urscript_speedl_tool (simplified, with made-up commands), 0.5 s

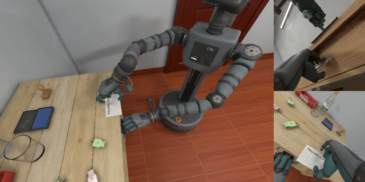R -136 486 330, 1 100 1, -98 1 -20, 39, tips 15 10 115, 15 84 116, 6 44 75, -10 40 66, -21 39 59. L -89 614 251, -76 56 -33, 51 83 22, 35, tips 15 -22 124, 21 -72 125, 4 -72 125, -12 -72 122, -28 -75 109. Camera 668, -3 78 62, 100 3 0

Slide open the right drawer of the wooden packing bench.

right: speedl(in_tool([0.002, 0.000, 0.007, 0.00, 0.00, 0.00]), a=5)
right: rq_move(150)
right: set_thumb([0.000, 0.000, 0.000])
right: set_index([0.000, 0.000, 0.000])
right: set_middle([0.000, 0.000, 0.000])
right: set_ring([0.000, 0.000, 0.000])
right: set_little([0.000, 0.000, 0.000])
left: speedl(in_tool([-0.001, 0.001, 0.011, 0.00, 0.00, 0.00]), a=5)
left: rq_move(162)
left: set_thumb([0.000, 0.000, 0.000])
left: set_index([0.000, 0.000, 0.000])
left: set_middle([0.000, 0.000, 0.000])
left: set_ring([0.000, 0.000, 0.000])
left: set_little([0.000, 0.000, 0.000])
